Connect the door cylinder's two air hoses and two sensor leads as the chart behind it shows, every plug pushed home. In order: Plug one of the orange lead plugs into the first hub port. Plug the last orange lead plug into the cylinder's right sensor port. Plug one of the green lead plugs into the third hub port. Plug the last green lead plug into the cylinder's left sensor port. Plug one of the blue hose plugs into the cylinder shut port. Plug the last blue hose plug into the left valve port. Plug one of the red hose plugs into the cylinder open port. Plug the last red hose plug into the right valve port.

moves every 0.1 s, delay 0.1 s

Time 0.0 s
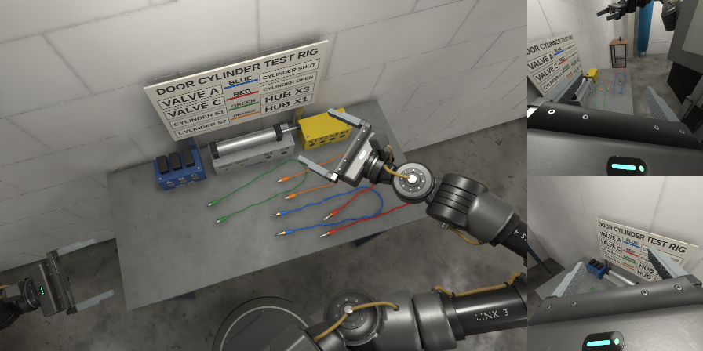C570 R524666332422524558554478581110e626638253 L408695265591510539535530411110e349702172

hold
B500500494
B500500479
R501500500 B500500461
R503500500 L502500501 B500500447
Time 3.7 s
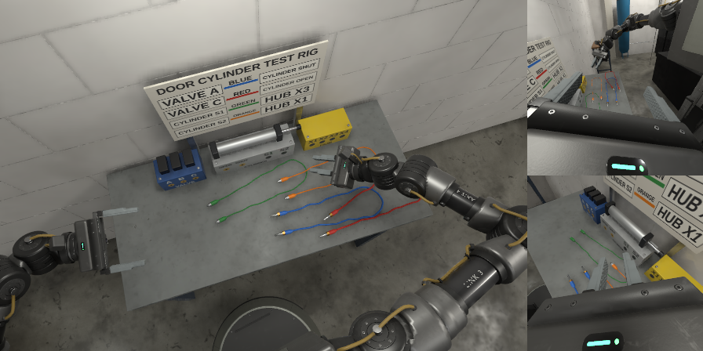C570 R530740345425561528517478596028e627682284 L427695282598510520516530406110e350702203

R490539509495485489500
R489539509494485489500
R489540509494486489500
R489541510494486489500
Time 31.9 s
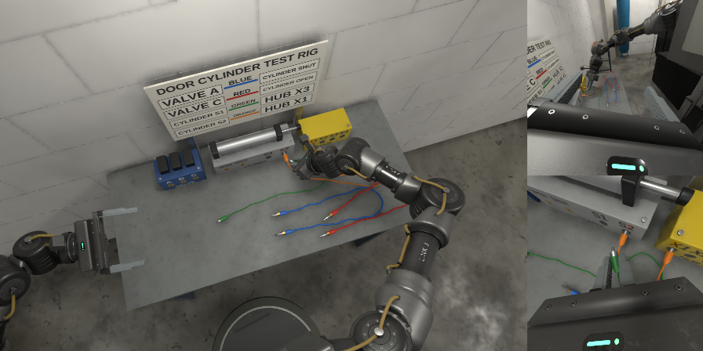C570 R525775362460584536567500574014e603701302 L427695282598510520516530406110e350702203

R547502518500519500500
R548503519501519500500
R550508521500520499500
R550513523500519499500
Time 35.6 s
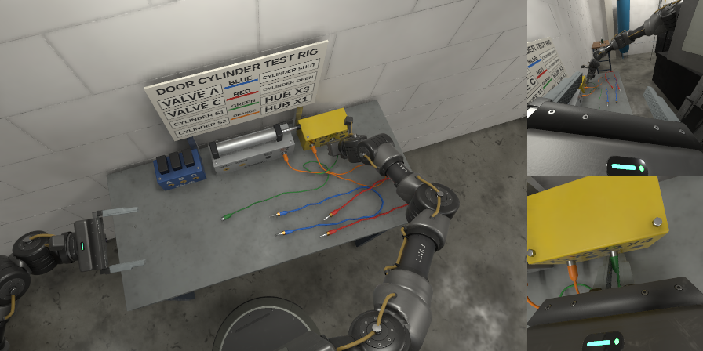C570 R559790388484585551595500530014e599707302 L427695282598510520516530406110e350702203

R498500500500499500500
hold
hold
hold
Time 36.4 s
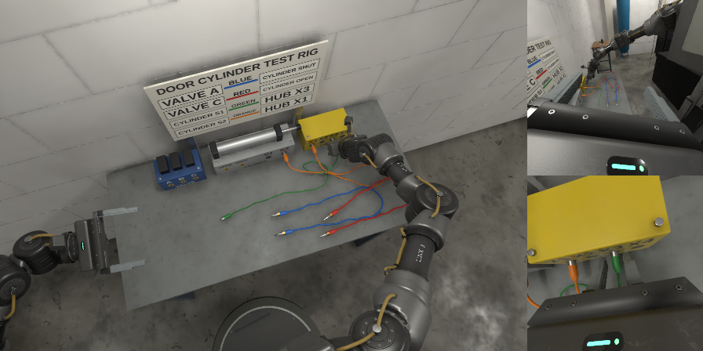C570 R559789387484585550595500530029e600706302 L427695282598510520516530406110e350702204

R496468483500496500500
R487466476500491500500
R474472471500485500500
R464482470499482500500
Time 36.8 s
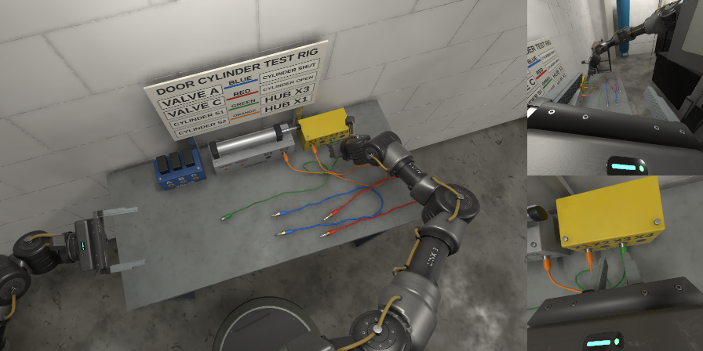C570 R554776378478584549591500541029e608699299 L427695282598510520516530406110e350702204

R460491472499481500500
R459496475500480500500
R461500477500480500500
R463500478499480500500
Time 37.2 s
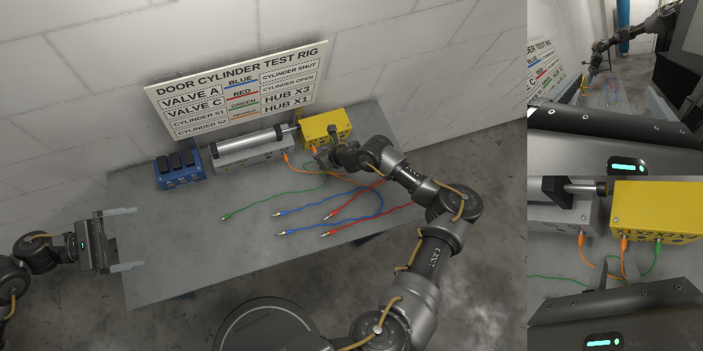C570 R538774367466585541577499564029e607699299 L427695282598510520516530406110e350702204

R465501478499480500500
R465501479500480500500e489501508
R466502480500481500500
R467501480500481500500
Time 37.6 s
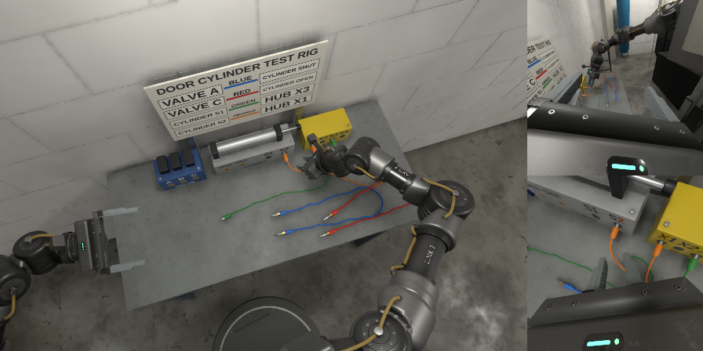C570 R524774358456585530556499583029e603700303 L427695282598510520516530406110e350702204

R468502480499481500500
R468501480500481500500
R468502480500481500500
R468502479500480500500
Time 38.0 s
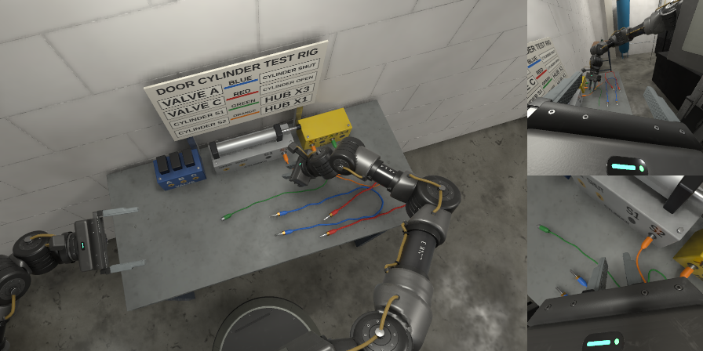C570 R510775350450585517531499595029e596702306 L427695282598510520516530406110e350702204

R469501480499480500500
R468502479499480500500
R467502480500481500500
R467502479500481500500
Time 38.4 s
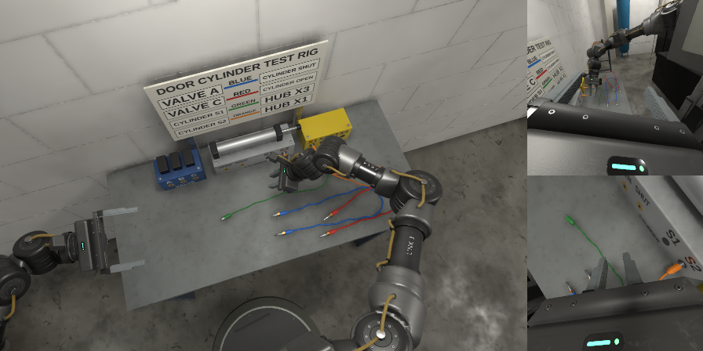C570 R497776341448585502503500600029e586704310 L427695282598510520516530406110e350702204

R467502478500481500500
R466503478500481499500
R464505476500481499500
R462506476500480500500
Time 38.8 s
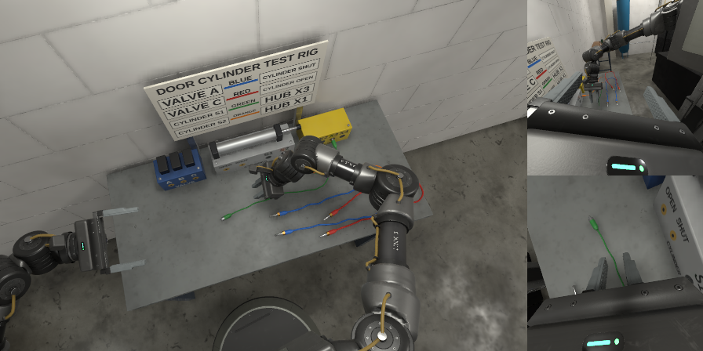C570 R483777332450586488476500597029e572705315 L427695282598510520516530406110e350702204

R462510476500481500500
R464512478500483500500
R473515483500488500500
R484515489500492500500
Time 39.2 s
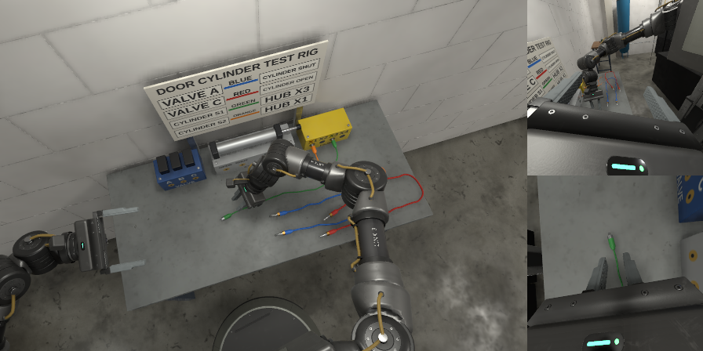C570 R469782323454586476453500588029e556708316 L427695282598510520516530406110e350702204

R494510495
R499504498
R501501500500500500500
hold
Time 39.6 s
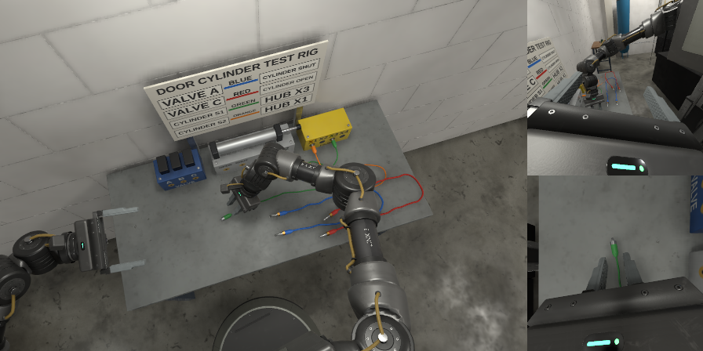C570 R468785322455586475450500587029e553709316 L427695282598510520516530406110e350702204

hold
R495509496
R490519493
R487526491500500499500
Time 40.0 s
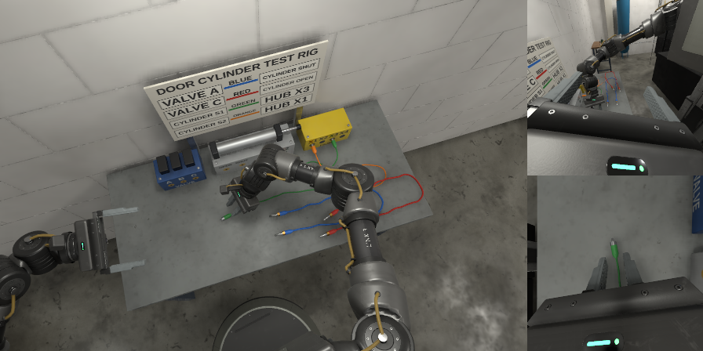C570 R466789320455586474450500587029e551711315 L427695282598510520516530406110e350702204

R487525492
R490521493
R493514495
R497507498
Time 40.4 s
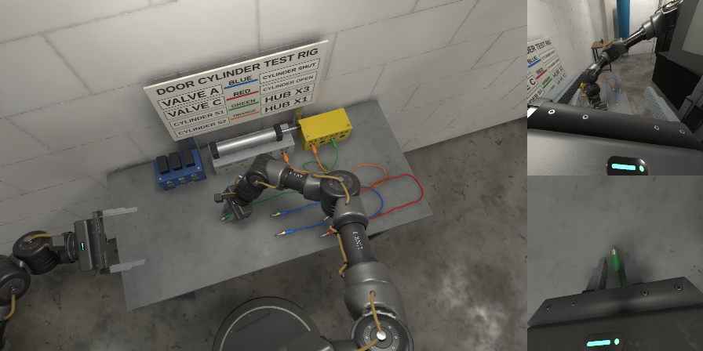C570 R461798318456586474450500587029e545715313 L427695282598510520516530406110e350702204

hold
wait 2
R500499500500500500472
hold
hold
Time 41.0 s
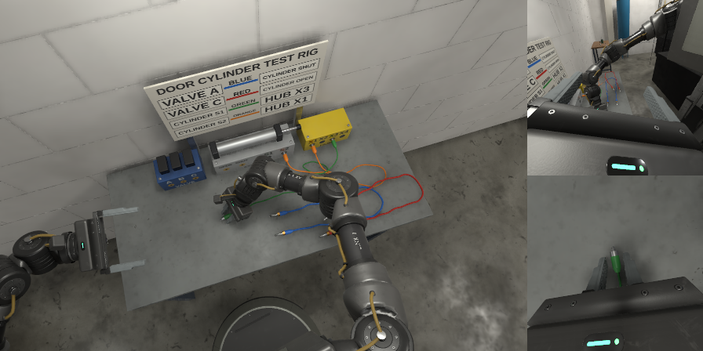C570 R461798317456586474450500587029e545716313 L427695282598510520516530406110e350702204

hold
hold
hold
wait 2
R502489502
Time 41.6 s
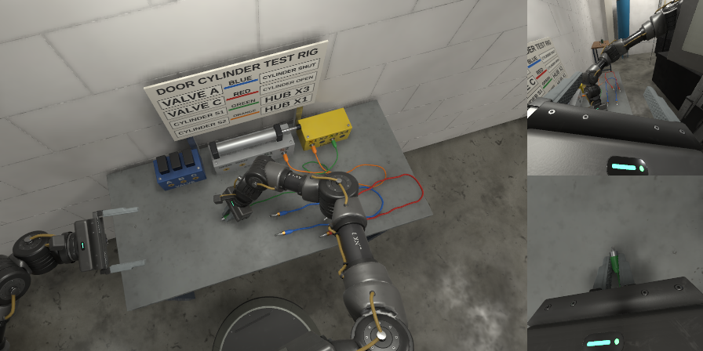C570 R461798317456586474450500587014e545716313 L427695282598510520516530406110e350702204

R505478504500503500500
R507470508500510500500
R509469510500516500500
R510471512500519501500
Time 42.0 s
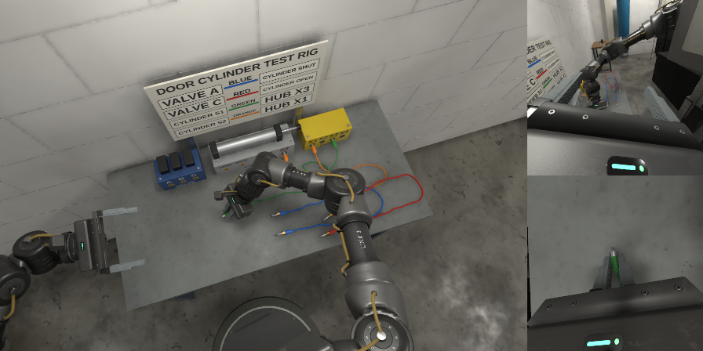C570 R463789320454586479458500591014e552712315 L427695282598510520516530406110e350702204

R512476513500520500500
R514482514500520500500
R514485516500520500500
R515488516500520500500
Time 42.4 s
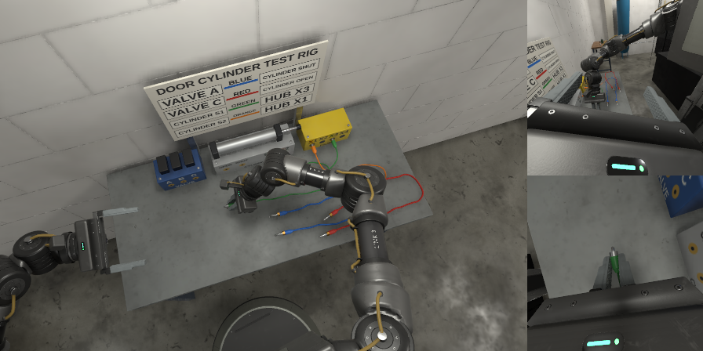C570 R468780325449586493486500599014e563710315 L427695282598510520516530406110e350702204

R516490516500520500500
R518493516500521500500
R518495516500521500500
R517496516500520500500
